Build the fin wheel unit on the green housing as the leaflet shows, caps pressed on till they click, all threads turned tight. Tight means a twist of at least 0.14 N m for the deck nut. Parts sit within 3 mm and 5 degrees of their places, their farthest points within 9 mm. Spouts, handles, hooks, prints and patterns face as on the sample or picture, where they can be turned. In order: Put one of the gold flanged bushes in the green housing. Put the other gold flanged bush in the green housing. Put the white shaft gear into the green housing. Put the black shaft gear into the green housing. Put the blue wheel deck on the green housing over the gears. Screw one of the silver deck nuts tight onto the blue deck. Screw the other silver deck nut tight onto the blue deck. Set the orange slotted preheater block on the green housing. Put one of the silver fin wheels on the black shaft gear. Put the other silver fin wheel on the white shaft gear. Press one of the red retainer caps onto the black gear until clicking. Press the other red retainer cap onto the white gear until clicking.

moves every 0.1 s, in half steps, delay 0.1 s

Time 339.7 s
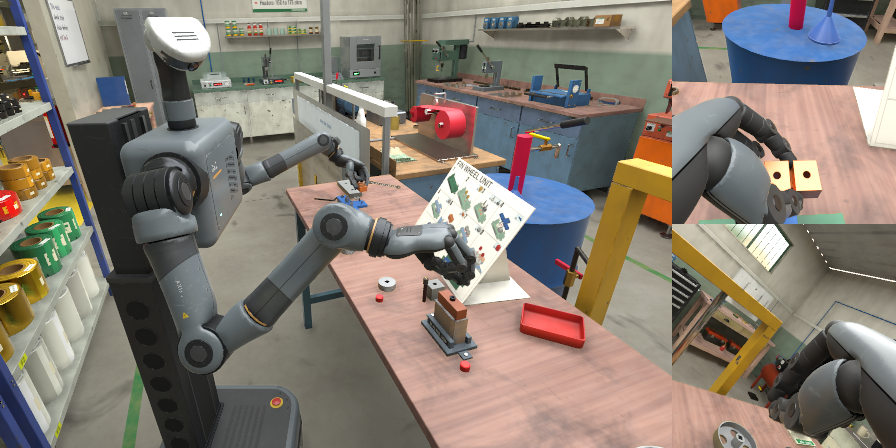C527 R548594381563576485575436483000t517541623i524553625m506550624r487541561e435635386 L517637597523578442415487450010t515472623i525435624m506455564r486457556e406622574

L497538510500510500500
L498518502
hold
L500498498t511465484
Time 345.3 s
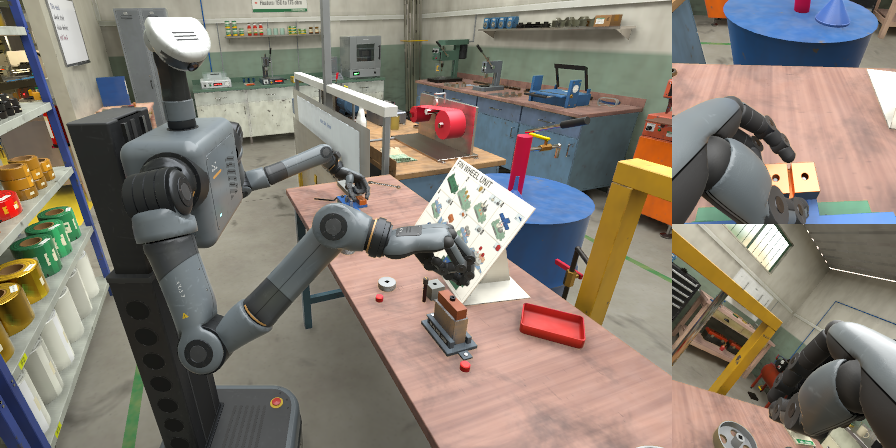C527 R548594381563576485575436483000t516541623i524552625m506550624r487541561e435635386 L516648599523579443416487447021t517479624i526429625m506456574r487459566e405624572

L500462500
L500474500
L500486498
hold
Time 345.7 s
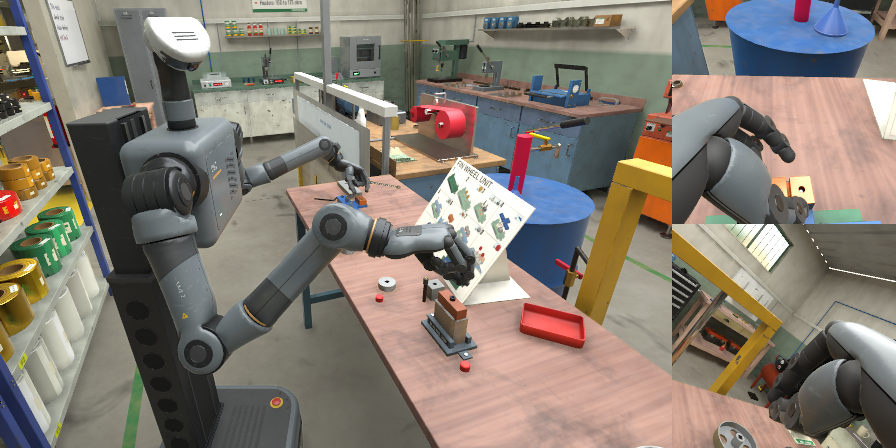C527 R548594381563576485575436483000t516541623i524552625m506550624r487541561e435635386 L516641599523579443416487447020t517479624i526429625m506456574r487459566e406622574

hold
L500500500
L500498498t500503500i500497500
Ri500498500 L501492486500502500500t500509500i501491500
L502486468t500514500i501486500
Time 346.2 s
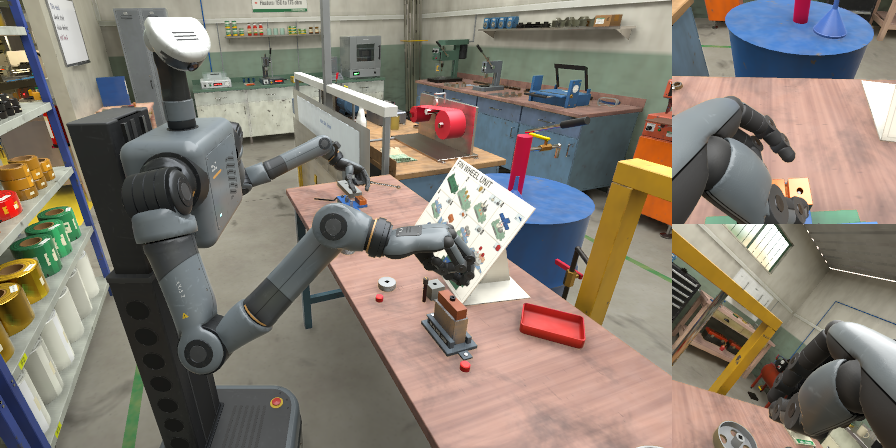C527 R548594381563576485575436483000t516541623i524552625m506550624r487541561e435635386 L516640598523579443416487447022t517480624i526427625m506456574r487459566e406622574

L504484442500504500500t500513500i501487500
R500500498 L506484418500506498500t500509500
L506488404500506498500
L507494398500506498500
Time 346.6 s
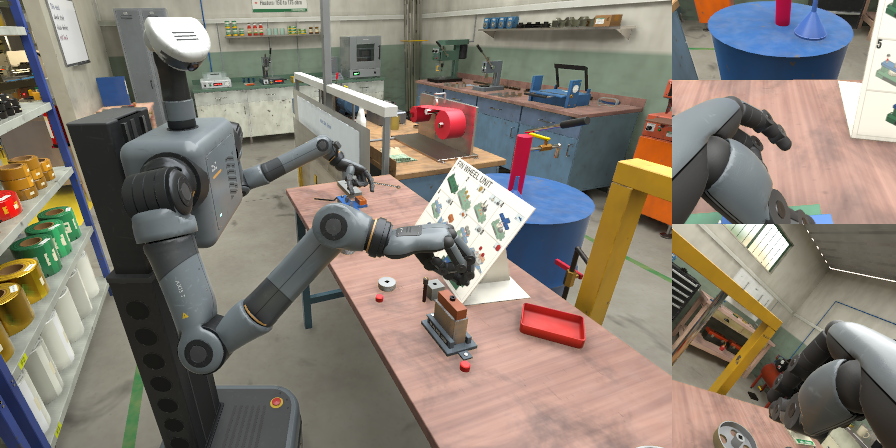C527 R548594381563576485575436483000t516541623i524552625m506550624r487541561e435635386 L517637584522579443414488450044t516495624i527413625m506456574r487459566e404623572

L507496396500508498500
L507498396500508500500
L507500398500506500500
L509502398500506498500
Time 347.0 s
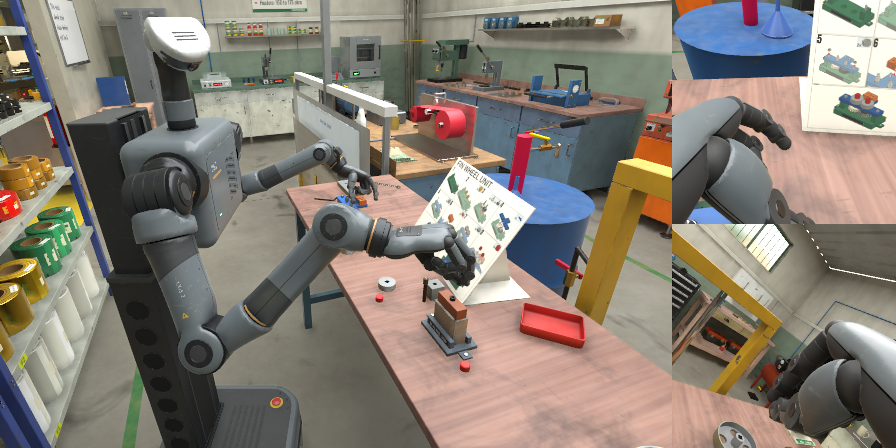C527 R548594381563576485575436483000t516541623i524552625m506550624r487541561e435635386 L519636562520579442412488454045t516496624i527412625m506456574r487459566e403627568

Ri500497499 L509502396498506498500
L507504396498506498500
L507508398500506498500
L507510398500506498500
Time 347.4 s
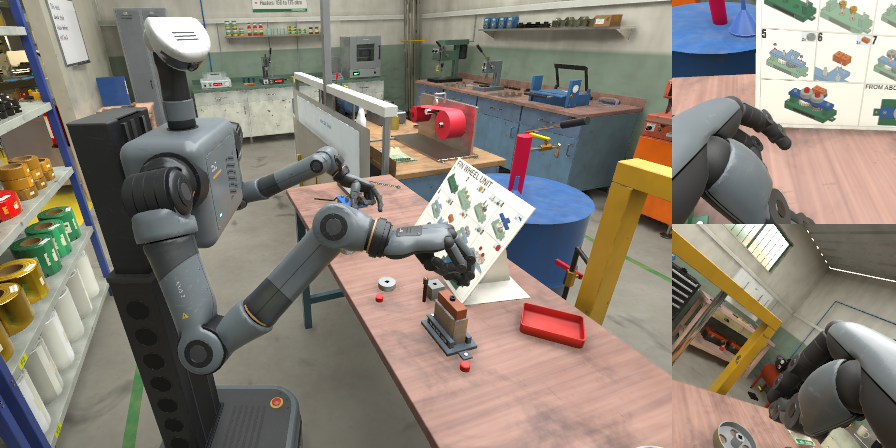C527 R548594380563576485575436483000t516541623i524552625m506550624r487541561e435635386 L520637539518579441410490458045t516496624i527412625m506456574r487459566e404630563

L507510398500506500500
L507512398500506500500
L507516400500508498500
L507520400500508498500
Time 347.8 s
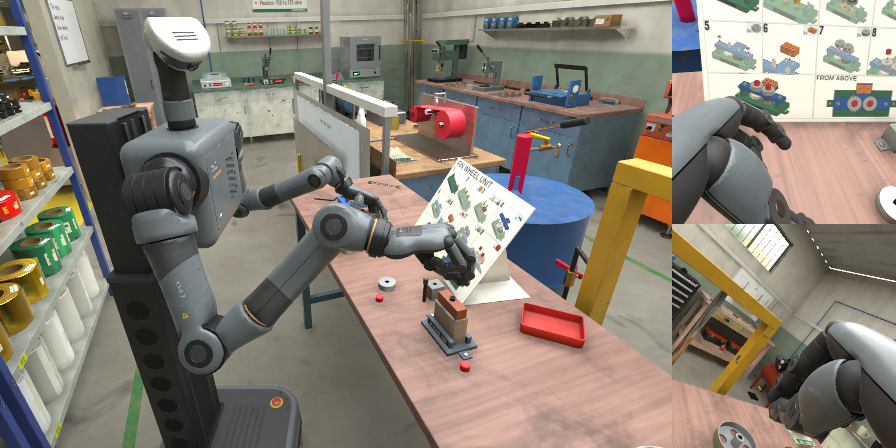C527 R548594380563576485575436483000t516541623i524552625m506550624r487541561e435635386 L522640517516579441408490462045t516496624i527412625m506456574r487459566e409634557

L507526400500506498500
Ri500498499 L506532404498506498500
L506540414498506498500
L505546428500506498500
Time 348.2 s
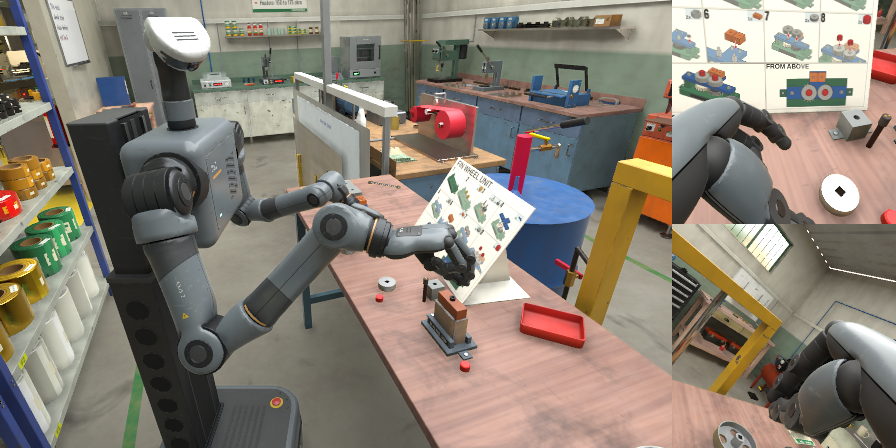C527 R548594380563576485575436483000t516541623i524552625m506550624r487541561e435635386 L524646496514579440406491467045t516496624i527412625m506456574r487459566e414638549

L503544454
L501536478500502500500e498502496
L498520494
L500506500
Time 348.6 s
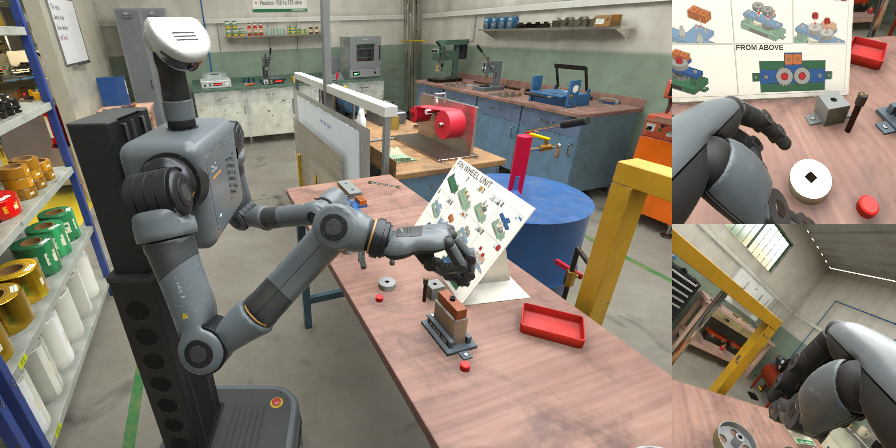C527 R548595380563576485575436483000t516541623i524552625m506550624r487541561e435635386 L524655487513579440405492469045t516496624i527412625m506456574r487459566e415640544

hold
hold
Ri500497499 L509504489
L520512477
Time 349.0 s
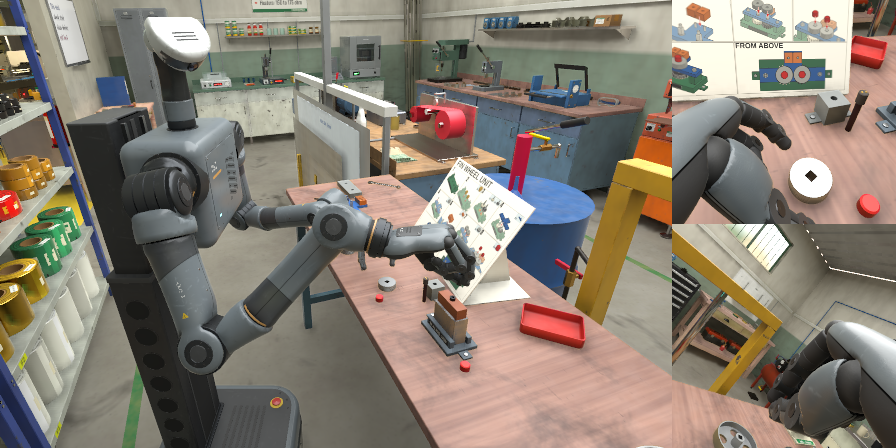C527 R548594380563576485575436483000t516541623i524552625m506550624r487541561e435635386 L524655487513579440405492469045t516496624i527412625m506456574r487459566e415640544

L526520470
Rt501503499 L528526470498498498500
L519532481
L507534492
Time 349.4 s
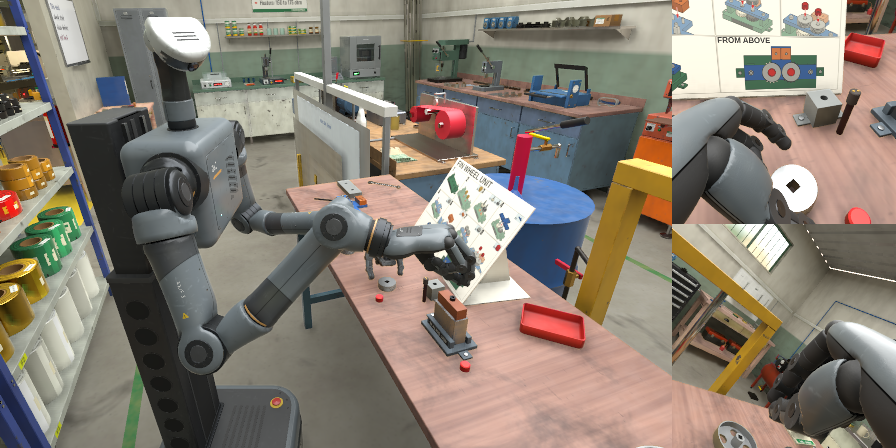C527 R548595380563576485575436483000t516541623i524552625m506550624r487541561e435635386 L530660480514578439405492469045t516496624i527412625m506456574r487459566e420641540

L498530500
L498522502
L500512500
hold
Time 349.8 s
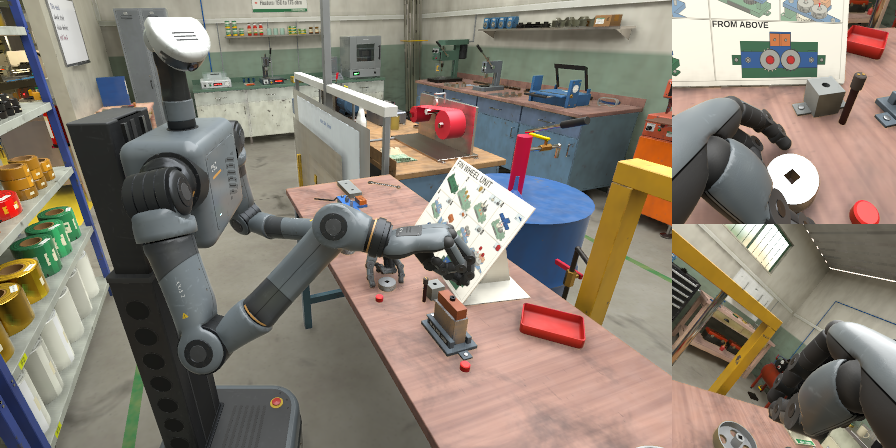C527 R548594381563576485575436483000t517541623i524552625m506550624r487541561e435635386 L530666480514578439405493469045t516496624i527412625m506456574r487459566e419641539

hold
hold
Li499504500
Ri500498499 Lt500494500i499509500
Lt501490500i499513500
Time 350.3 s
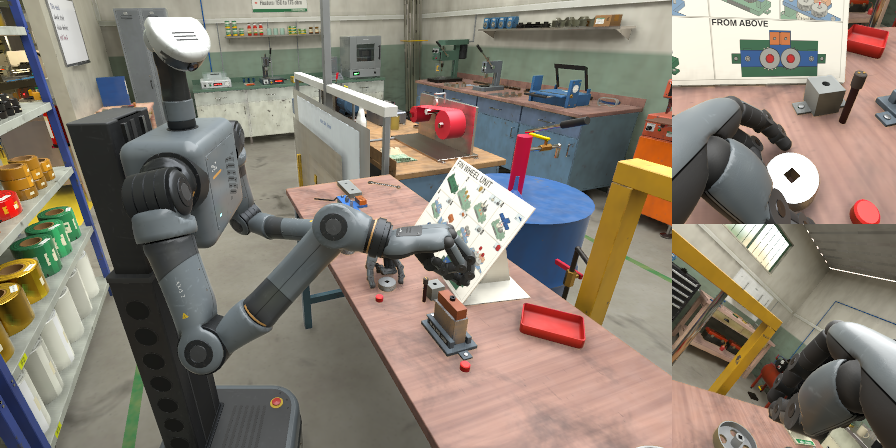C527 R548594381563576485575436483000t517541623i524552625m506550624r487541561e435635386 L530666480514578439405493469044t516496624i527415625m506456574r487459566e419641539

Lt500491500i499510500
Lt500492500i500501500
Lt500504500i500501500
Lt501489499i499515498m500500499r500500499
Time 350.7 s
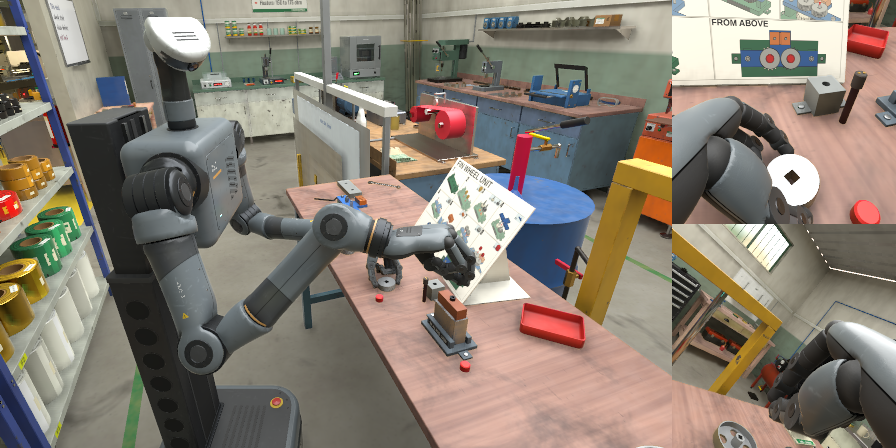C527 R548594380563576485575436483000t517541623i524553625m506550624r487541561e435635386 L530666480514578439405493469031t517487624i526422625m506456574r487459566e419641539

Lt502474495i498529492m500500497r500500497
Lt503462490i497537486
Lt504462490m500500497r500500497
Lt505461488i497539484m500500497r500500497
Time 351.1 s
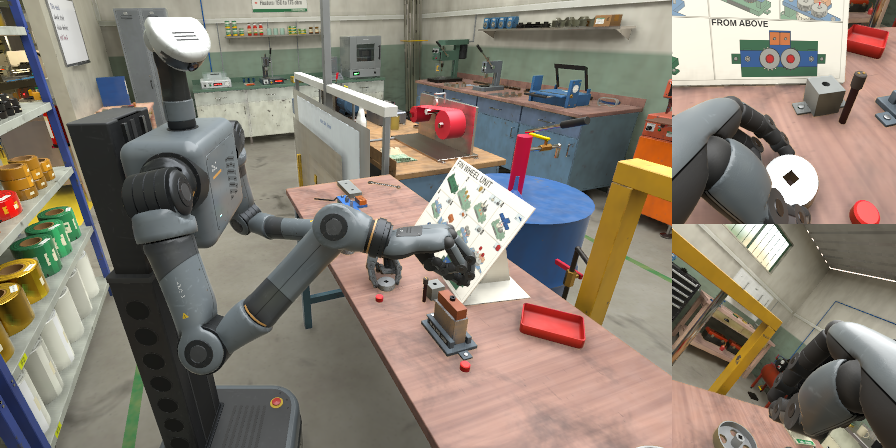C527 R548594380563576485575436483000t517541623i524553625m506550624r487541561e435635386 L530666480514578439405492469028t515486624i526426625m506456572r487459564e419641539

Lt506464490i497536486m500500497
Lt506469493i497532489m500500497r500500497
L500500500t506476495i498526492m500500497
L504486502t506481497i498521495m500500497r500499497
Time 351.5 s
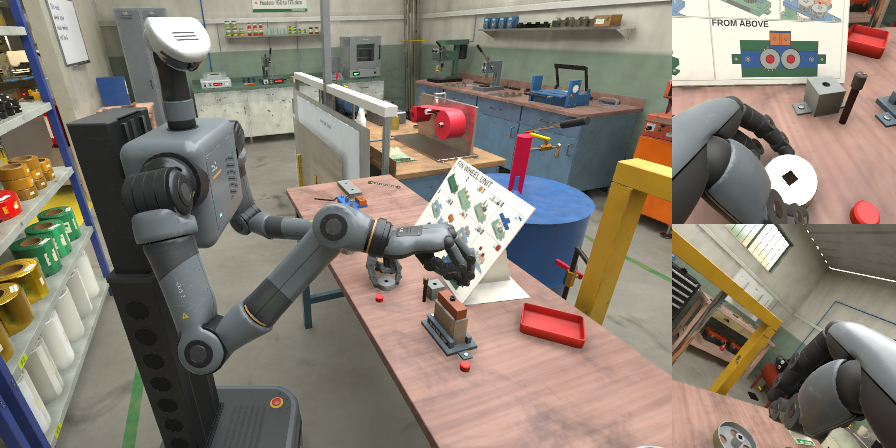C527 R548594380563576485575436483000t517541623i524553625m506550624r487541561e435635386 L530666480514578439405492469028t514485623i526426625m506456568r487459560e419641539

L510470507t505485498i498518496m500500497
L521450521500496500500t505486499i499516497m500500497r500499498
L529438540500494500500t504486499m500499498r500499498
L528434560500490500500t503481497i498520495
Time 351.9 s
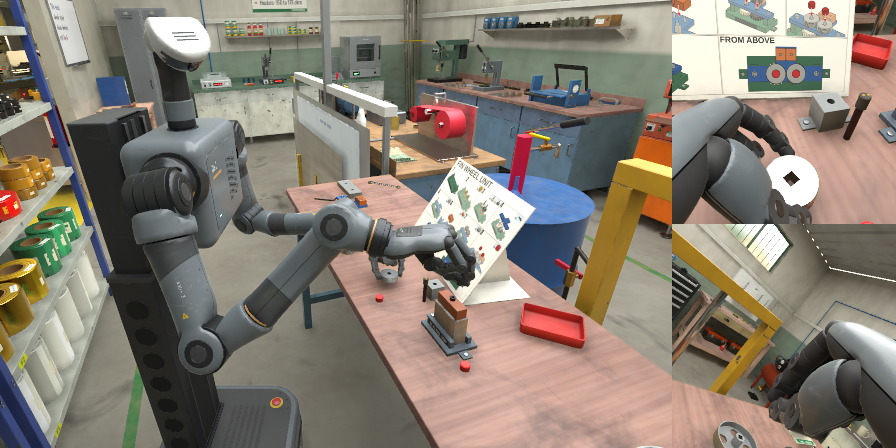C527 R548595380563576485575436483000t517541623i524553625m506550624r487541561e435635386 L533658483515578440406492467030t516488624i526426625m506456564r487458557e421641539

L521440578500484500500t503476496i498522494
L512450591500482500500t504475496i498523494e498492530
L503458596500482498500t505475496i498524493e490490535
L495466598500482498500
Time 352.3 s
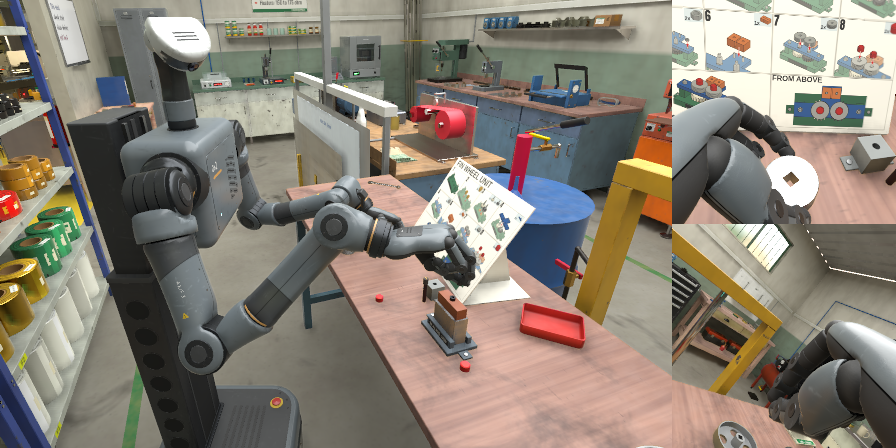C527 R548595380563576485575436483000t517541623i524553625m506550624r487541561e435635386 L538647501521578441410492457030t515487624i526427625m506455564r486458556e424639544

L491472600500482500500t505477496i498523493
L489476601502482500500
L485480601502482500500
L481484599500482500500
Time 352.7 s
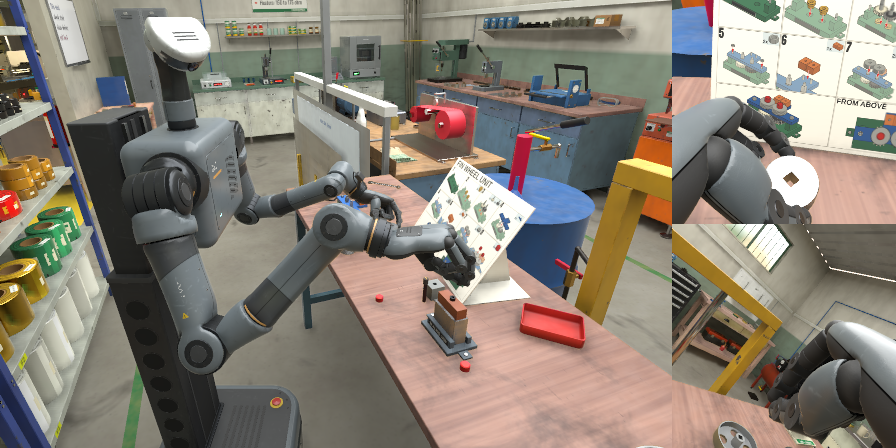C527 R548595380563576485575436483000t517541623i524553625m506550624r487541561e435635386 L536641523530578445417493445030t516487624i526427625m506455564r486458556e419638550

L479486601500482500500
L477488601500482500500
L475490601500482500500t505476496e468488522
L473492598500482500500e466486522
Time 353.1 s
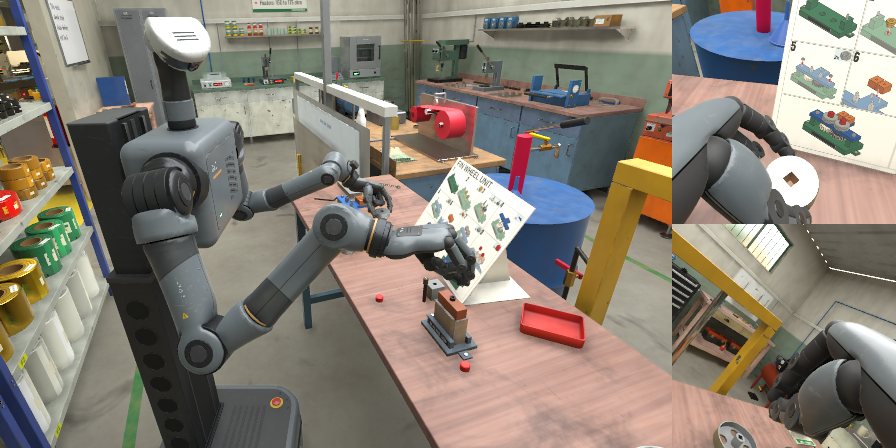C527 R548594381563576485575436483000t517541623i524553625m506550624r487541561e435635386 L531638545537578449425492434030t516487624i526427625m506455564r486458556e412636554

L469494598502482500500
L465496598502482500500
L461498596500482500500
L456502593500482500500
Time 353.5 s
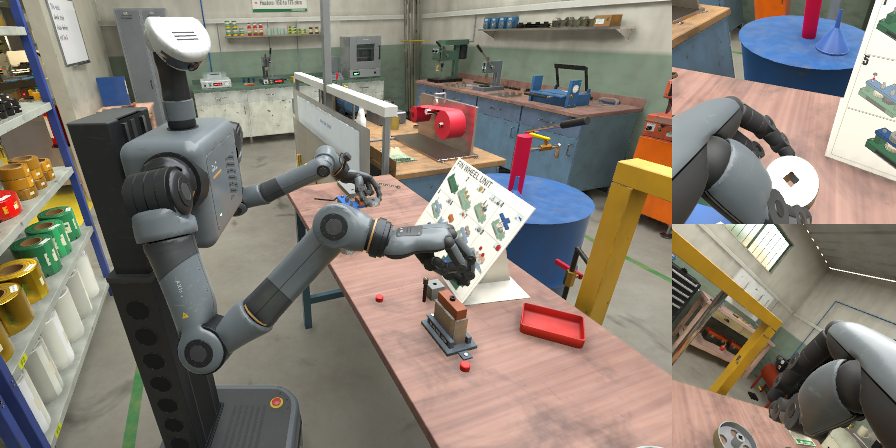C527 R548594381563576485575436483000t517541623i524553625m506550624r487541561e435635386 L525637567543578455435493425030t516487624i526427625m506455564r486458556e405633558

L452504589500480500500
Ri500497499 L445508576500480500500
L442512562500482500500
L449510537502488500500
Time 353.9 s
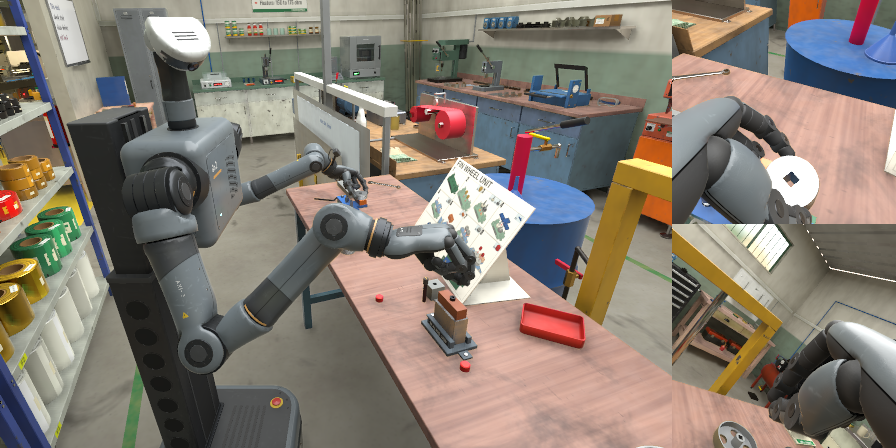C527 R548594381563576485575436483000t517541623i524552625m506550624r487541561e435635386 L514639585549578461446492416030t516487624i526427625m506455564r486458556e396632557

L461508513502492500500
L480504503
hold
hold
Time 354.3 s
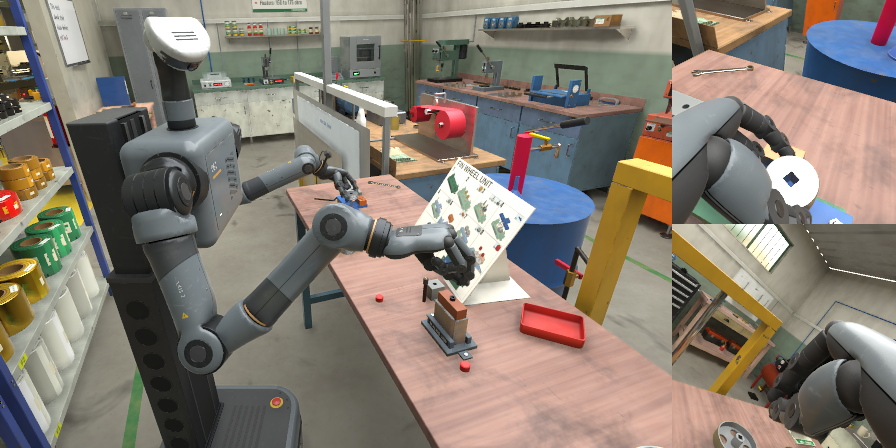C527 R548594380563576485575436483000t517541623i524552625m506550624r487541561e435635386 L507641589551578464450493413030t516487624i526427625m506455564r486458556e389631553

hold
L498506500498498502500
L498514500496496502500
L500516500496498500500
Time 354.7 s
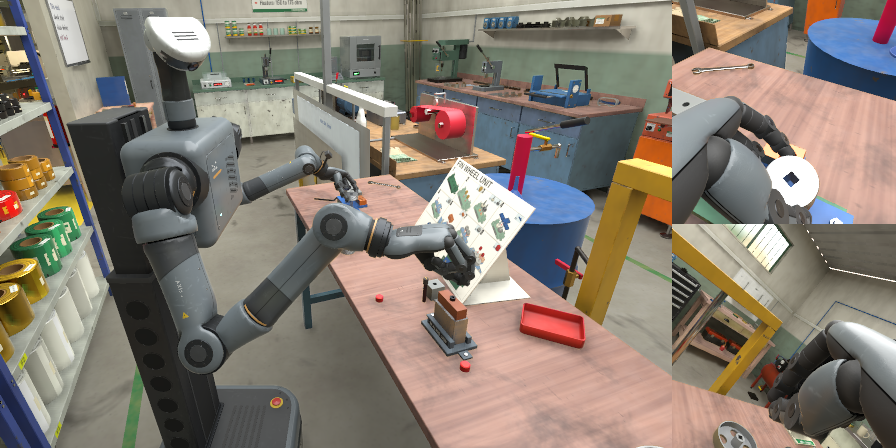C527 R548594381563576485575436483000t517541623i524552625m506550624r487541561e435635386 L507642589551578464451492413030t516487624i526427625m506455564r486458556e390632553

L500514500
L498512500498500502500t506476496
L498510500
L500510500
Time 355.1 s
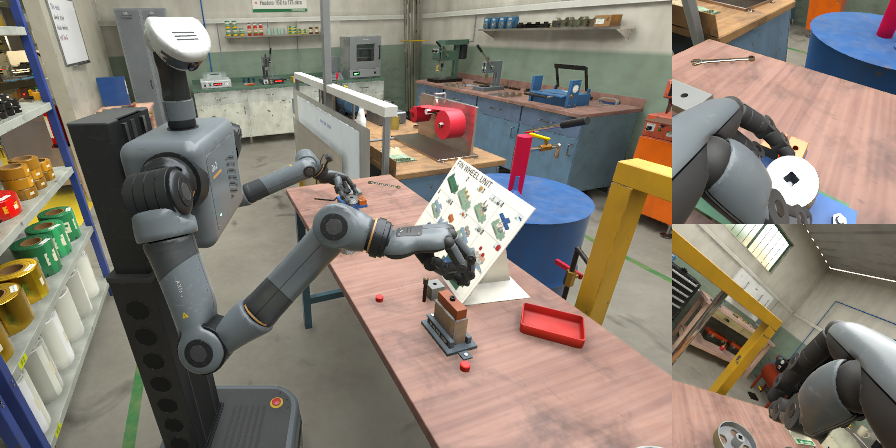C527 R548594381563576485575436483000t517541623i524552625m506550624r487541561e435635386 L507645589551578463452490413030t517487624i526427625m506455564r486458556e390632552

L500512500
Lt505474496i498524493
hold
hold
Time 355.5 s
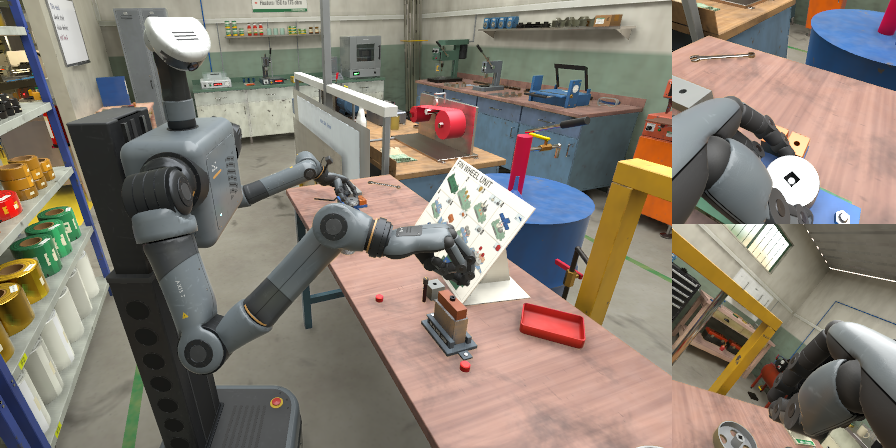C527 R548594381563576485575436483000t517541623i524552625m506550624r487541561e435635386 L507647589551578463452490413030t517487624i526427625m506455564r486458556e390632551

L498498498500486498500t504475496
L496498496500474498500
L498496496500468500500
L498496496500468500500t505476496i498523493
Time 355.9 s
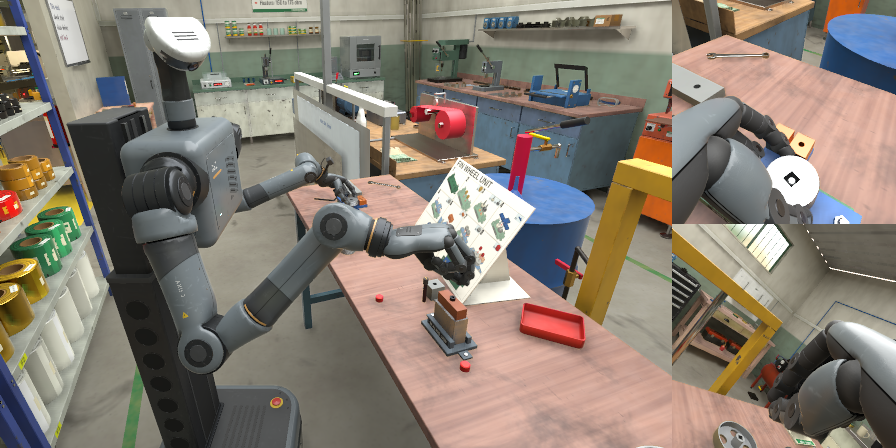C527 R548594381563576485575436483000t517541623i524552625m506550624r487541561e435635386 L507647589555577469463490408030t517487624i526427625m506455564r486458556e390634547

L498498496500468500500e516516467
L498500496500468500500e509508483
Rt500502499 L498498496500470500500e506504494
L498498496500472500500e506502502
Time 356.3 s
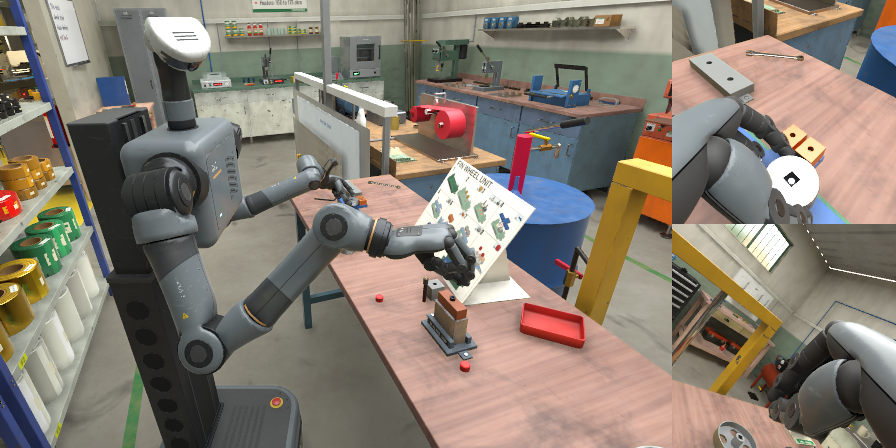C527 R548594381563576485575436483000t517541623i524552625m506550624r487541561e435635386 L506647588561578483486490401030t517487624i526427625m506455564r486458556e394638541

L500498498500482500500
L500498498
hold
hold
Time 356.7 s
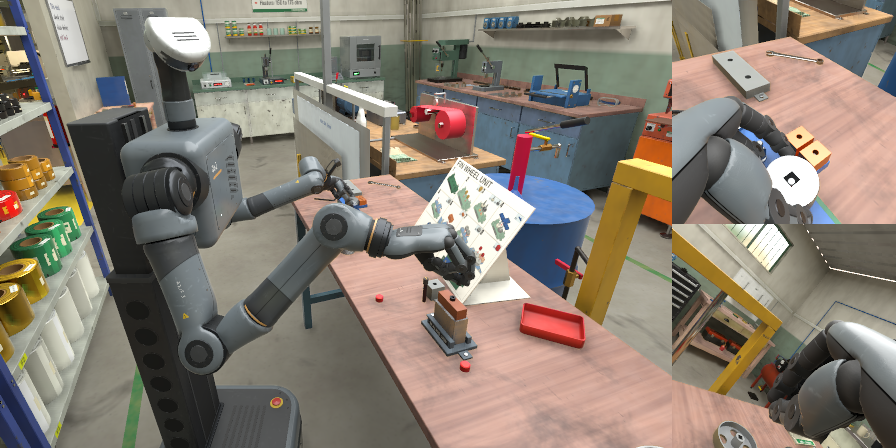C527 R548594381563576485575436483000t516541623i524552625m506550624r487541561e435635386 L506647588562577490497490401030t517487624i526427625m506455564r486458556e395638540

hold
hold
L500506500500502500500
L500512500500504500500
L498516500500504500500
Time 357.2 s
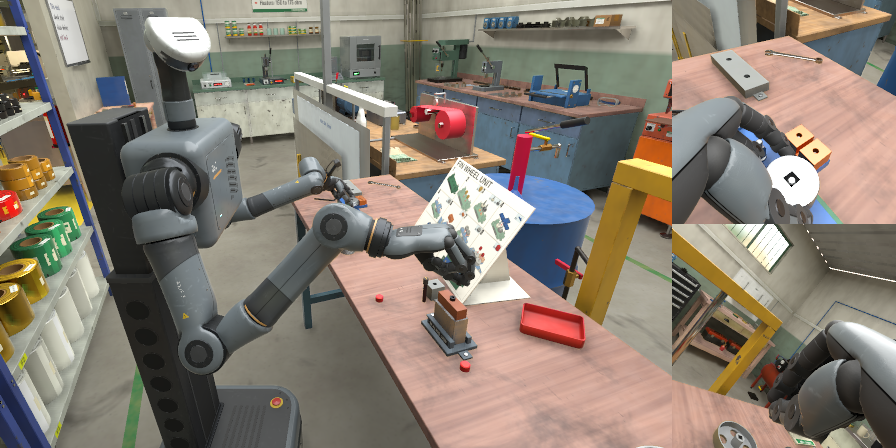C527 R548594381563576485575436483000t516541623i524552625m506550624r487541561e435635386 L506648588562578489496490401030t517487624i526427625m506455564r486458556e394638540

Rt501503499 L500514500500504500500
L500508500
hold
hold
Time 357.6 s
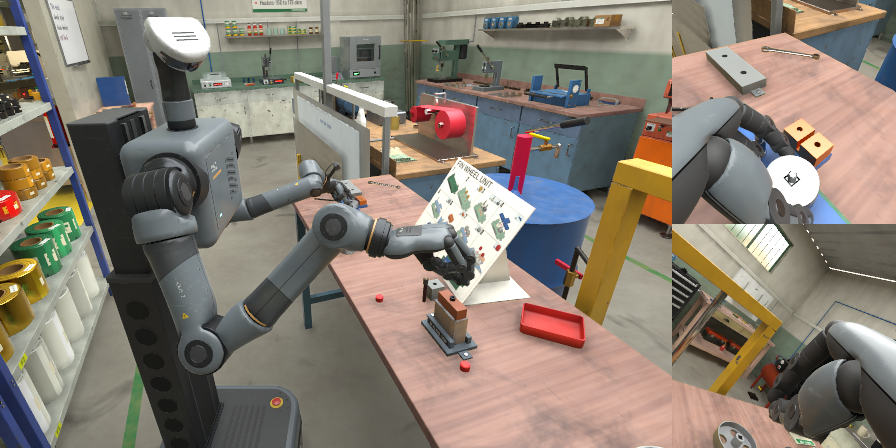C527 R548594380563576485575435483000t517541623i524552625m506550624r487541561e435635386 L506650588562578488493490401030t517487624i526427625m506455564r486458556e393638540

hold
L500502498t502487499i499512498
Lt499500500i500501500
Lt500501500i500499500
Lt500502500i500499500
Lt500502500i500499500
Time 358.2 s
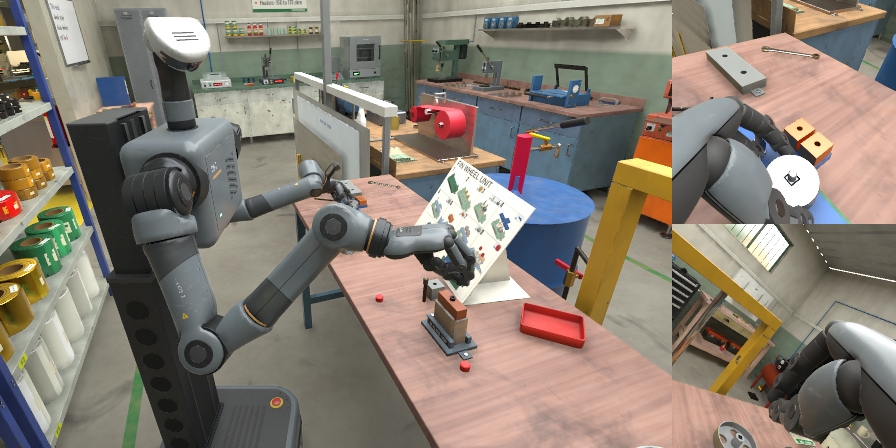C527 R548594380563576485575436483000t517541623i524552625m506550624r487541561e435635386 L506650588562578488493490401033t517489624i526425625m506455564r486458556e393638540

Lt500503500i500498500
Lt501503500i501493500m500501504r500501504
Lt500501500m500500506r500502506
Lt500498500i500496500m500500506r500502508
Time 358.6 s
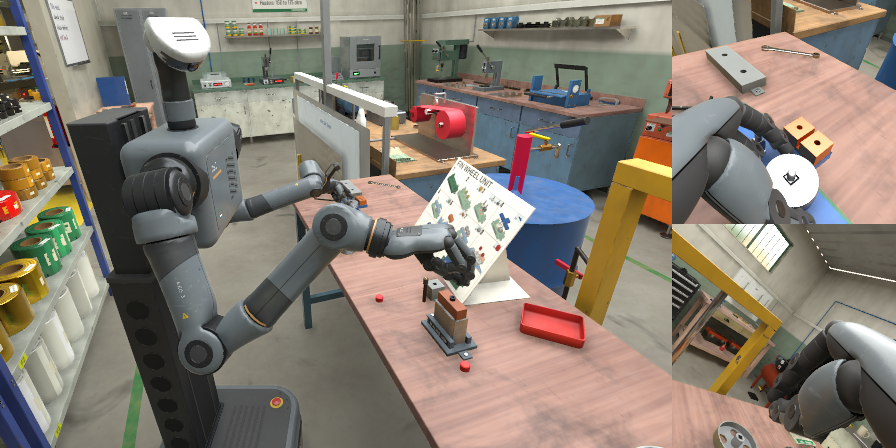C527 R548594380563576485575436483000t517541623i524552625m506550624r487541561e435635386 L506651588562578488493490401038t517492624i527420625m506456566r487458558e393638540

Lm500500506
L500494502m500501505r500500504
L500484502m500501504
L500470500m500500502e503496514
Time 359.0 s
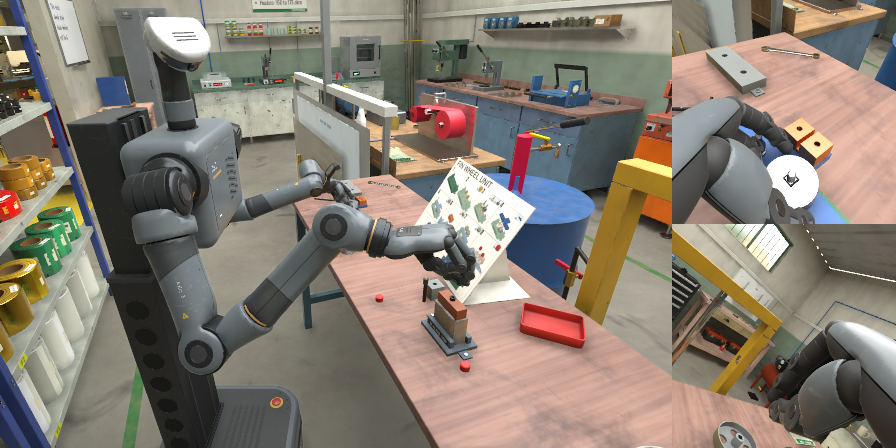C527 R548594380563576485575436483000t517541623i524552625m506550624r487541561e435635386 L506650588562578488493490401037t517490624i527418625m506456573r487460565e393638540

L500460500r500500501
L500460500
L500468500
L500480500
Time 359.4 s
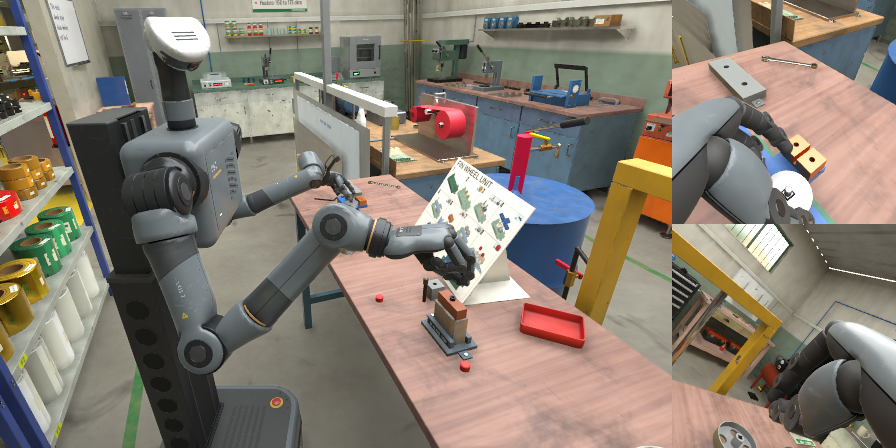C527 R548594381563576485575436483000t517541623i524552625m506550624r487541561e435635386 L506642588562578488493490401037t517490624i527418625m506456575r487460567e395637543

hold
L500498500
hold
hold
L514494495500502500500t500505500i501494500
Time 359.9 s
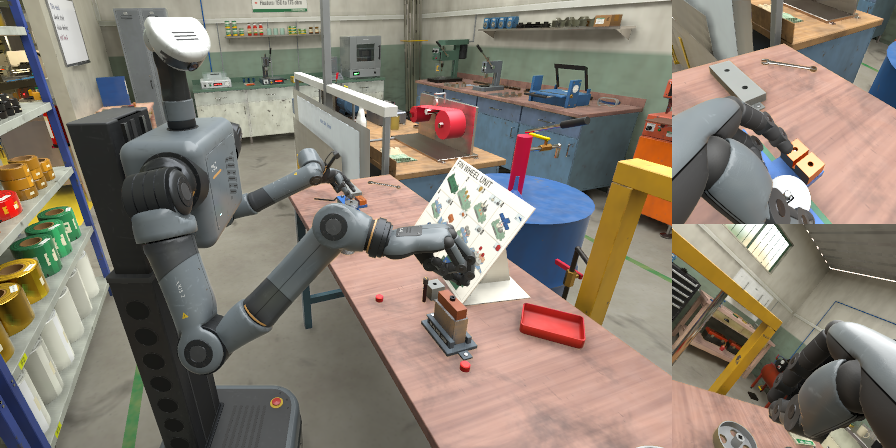C527 R548594381563576485575436483000t517541623i524552625m506550624r487541561e435635386 L506640588562578488493490401037t517490624i527418625m506456575r487460567e396637544

L531488488500506500500
L538486478502518500500
L538488469502528500500t500502500
L531488464500534500500e506490532
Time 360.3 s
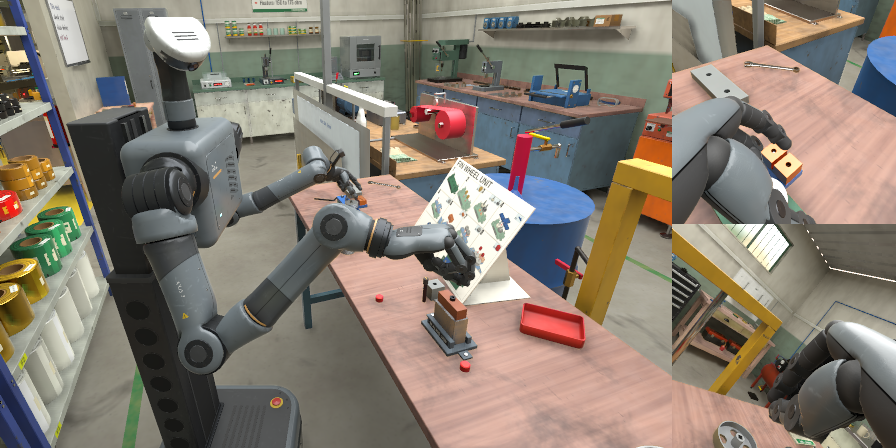C527 R548595380563576485575436483000t517541623i524552625m506550624r487541561e435635386 L513638584560578483484491402044t517495624i527412625m506456575r487460567e400638546

L523490461500536500500
L517494461500536500500
L513496461500536500500
L509498459500536500500
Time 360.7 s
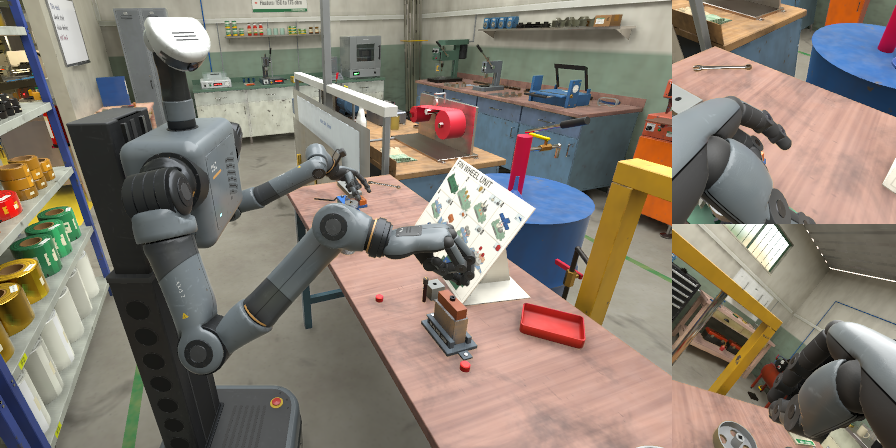C527 R548594381563576485575436483000t517541623i524552625m506550624r487541561e435635386 L517636575554578468459491409045t517495624i527412625m506456575r487460567e400636552

L505500458500536500500
L501502458500536500500
L499502460500536500500
L497504460500536500500
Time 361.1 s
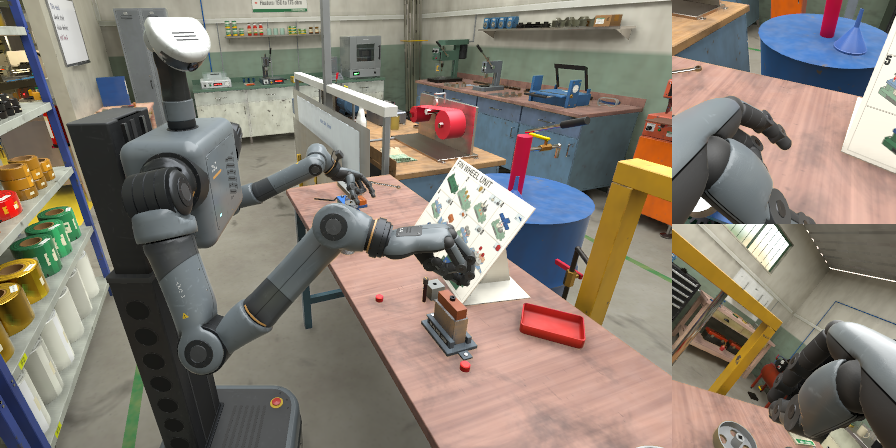C527 R548594381563576485575436483000t517541623i524552625m506550624r487541561e435635386 L518636566543578455436491424045t517495624i527412625m506456575r487460567e399633556

L495506460500536500500
L493510457498536500500e490482523
L491510459498534500500e490482523
L489512459500536500500
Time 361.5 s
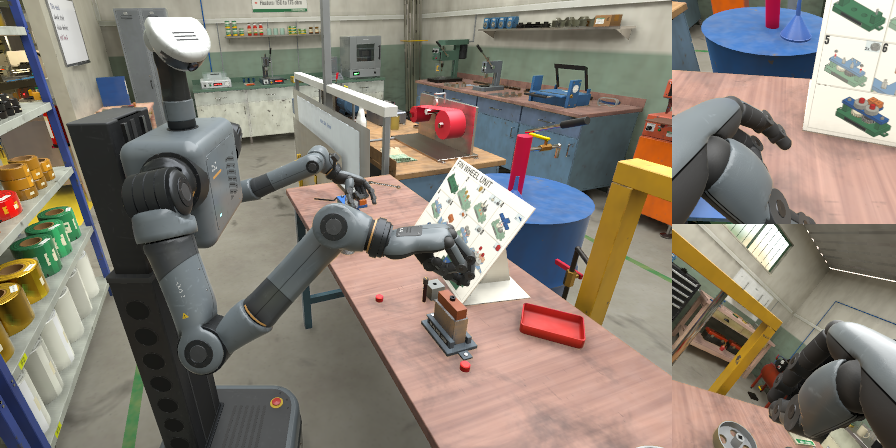C527 R548594380563576485575436483000t517541623i524552625m506550624r487541561e435635386 L517638556529578445418491443045t517495624i527412625m506456575r487460567e397630561

L485514461500536500500
L482518463500536500500
L478522464500536500500
L474526464500536500500
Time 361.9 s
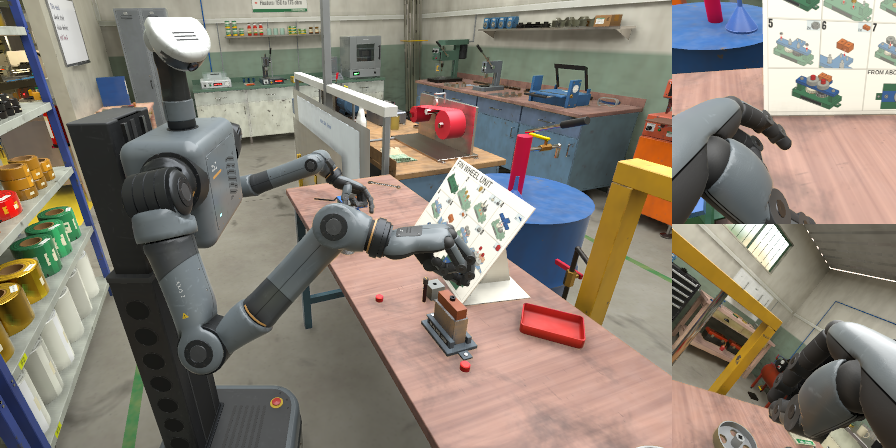C527 R548594380563576485575436483000t517541623i524552625m506550624r487541561e435635386 L513642548514579440406492467045t517495624i527412625m506456575r487460567e395626565

Rt500502499 L468532468500534500500
L462540475500532500500
L457544481498530500500
Ri500498500 L465538490498522500500
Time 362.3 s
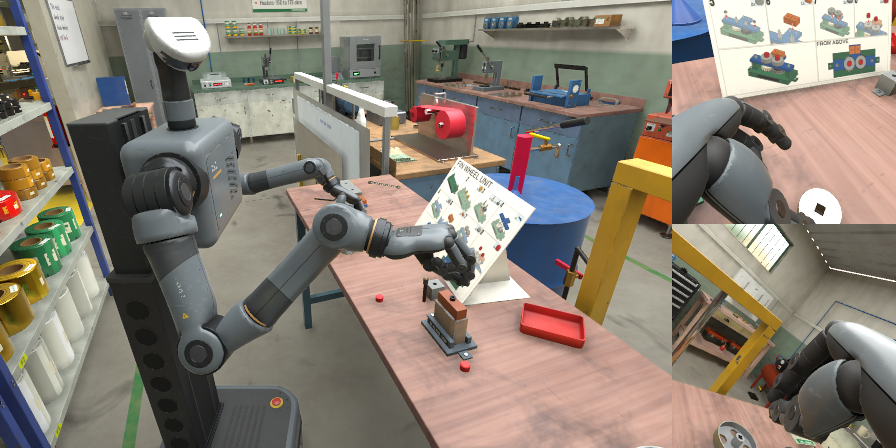C527 R548594380563576485575436483000t516541622i524552625m506550624r487541561e435635386 L505649541498579438401492492045t517495624i527412625m506456575r487460567e393624567

L474528498500512500500
Ri500498499 L486516501500506500500
L496504500500502500500
hold
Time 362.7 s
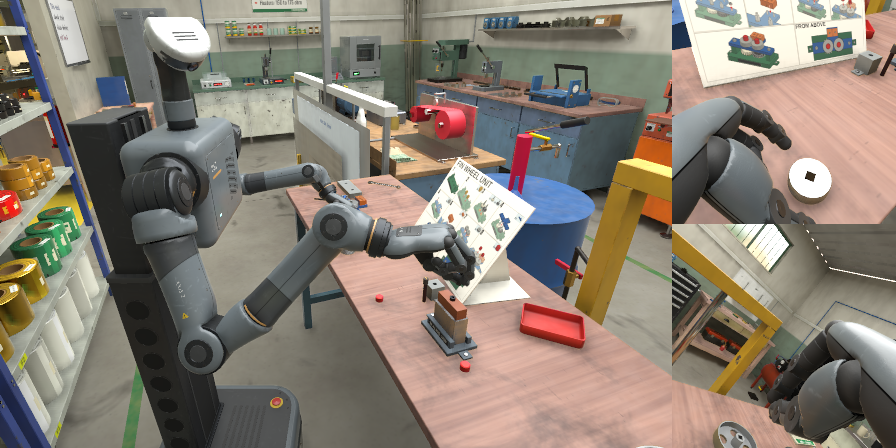C527 R548594381563576485575436483000t516541622i524552625m506550624r487541561e435635386 L500655540493578438400492501045t517495624i527412625m506456575r487460567e389622567

Rt501503500
L500502498
L505506486
L512512473
Rt500503499 L518520465500500498500
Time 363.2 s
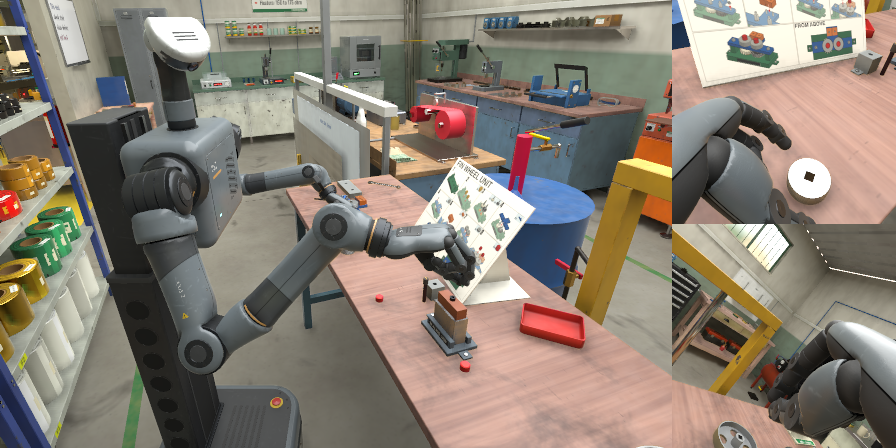C527 R548594381563576485575436483000t517541623i524552625m506550624r487541561e435635386 L500655539493579439400492501045t517495624i527412625m506456575r487460567e390623567

L519528463
Rt501503499i500497499 L512534475
L503536490
L498530500
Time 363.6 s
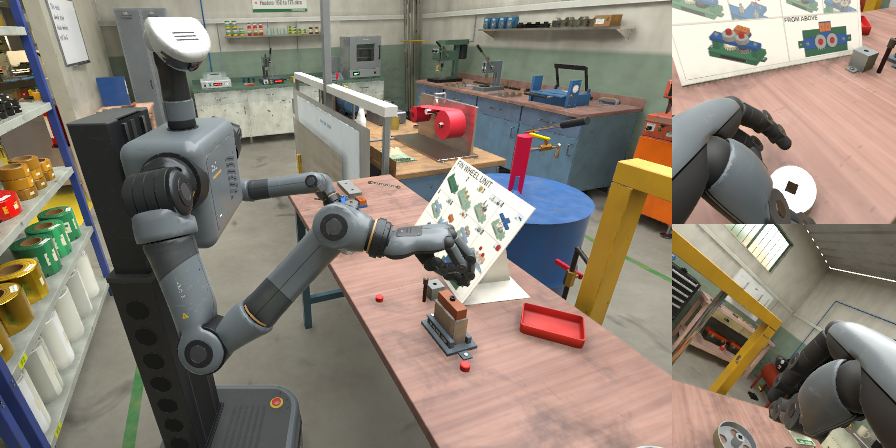C527 R548595380563576485575436483000t516541623i524552625m506550624r487541561e435635386 L504661532494579439400493501045t517495624i527412625m506456575r487460567e393626565

Rt500503499 L498522500
L500512500
hold
hold
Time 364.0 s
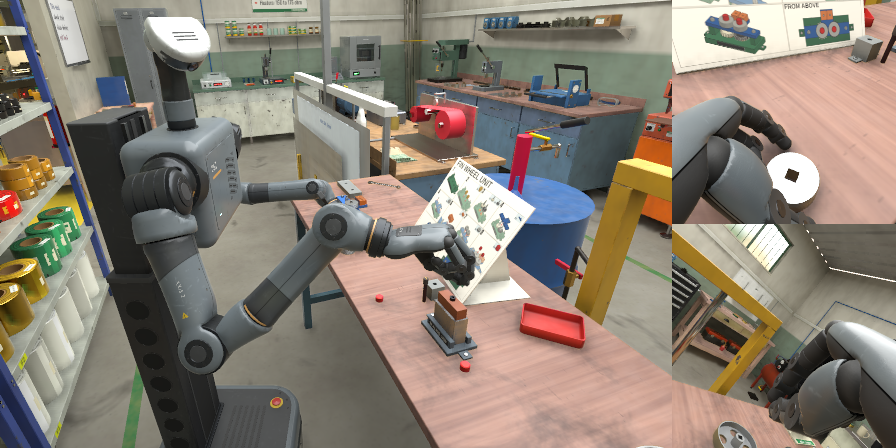C527 R548594381563576485575436483000t516541623i524552625m506550624r487541561e435635386 L504666532494579439400493501045t517495624i527412625m506456575r487460567e392627564

hold
Lt500496500i500505500
Lt500491500i499510500
Lt500490500i499511500
Lt500491500i499510500
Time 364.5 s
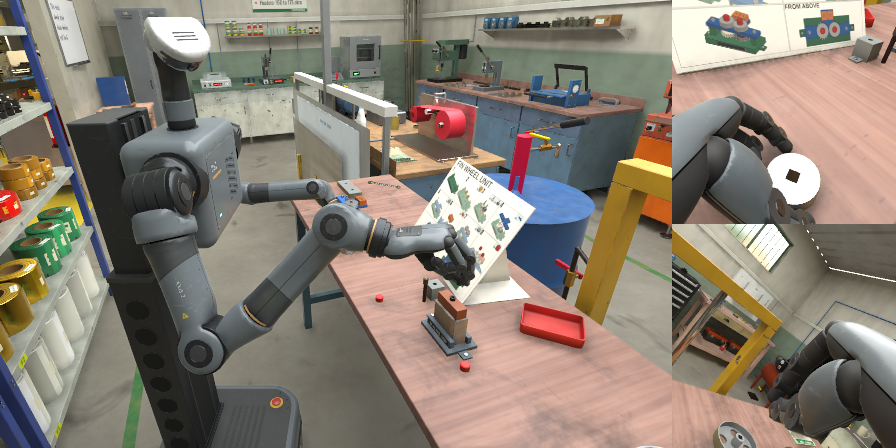C527 R548594381563576485575436483000t516541623i524552625m506550624r487541561e435635386 L504666532494579439400493501036t517490624i527419625m506456575r487460567e393627564

Lt500492500i500505500
Lt500497500i499507499
Lt501482497i498522494m500500498r500500498
Lt503468492i497535488m500500497r500500497
Lt504462489i497537485m500500497
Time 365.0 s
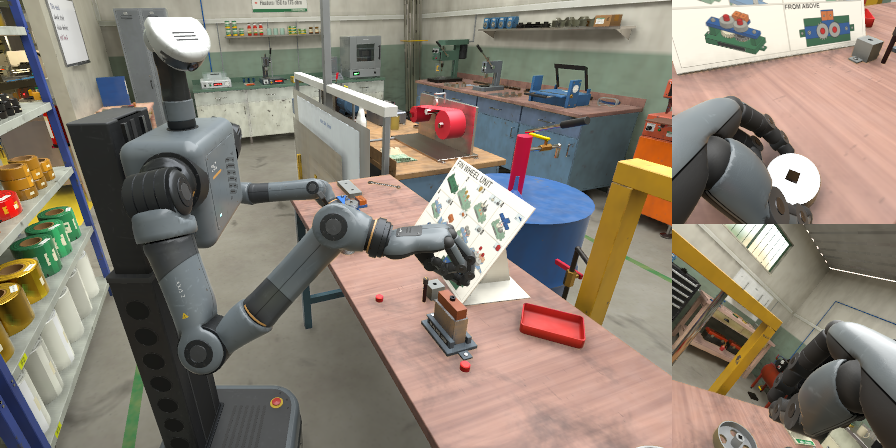C527 R548594381563576485575436483000t516541623i524552625m506550624r487541561e435635386 L504666532494579439400493501030t516486624i526424625m506456574r487460566e393627564

Lt505460487i497540484m500500497r500500497
Lt506462489i497539485m500500497r500500497
Lt506465491i497536487m500500497r500500497
Lt506470493i497532490m500500497r500500497
